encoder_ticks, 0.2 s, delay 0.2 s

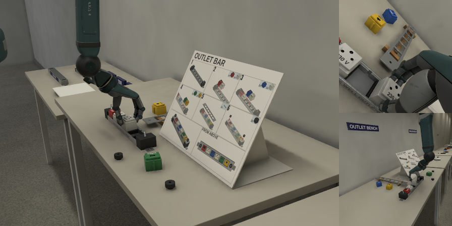R joints 2 63 123 -44 -4, 493 -2 899, 1 -4 -100, 100 2 1, 34, tips 16 20 125, 24 68 125, 7 69 125. Torso joints 860. Base. Camera 121 -1211 1343, 38 87 -32, 91 -42 -6
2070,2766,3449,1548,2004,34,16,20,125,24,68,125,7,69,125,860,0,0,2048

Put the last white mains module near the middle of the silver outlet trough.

2073,2771,3445,1549,2002,19,17,47,118,23,58,122,5,58,121,860,0,0,2048
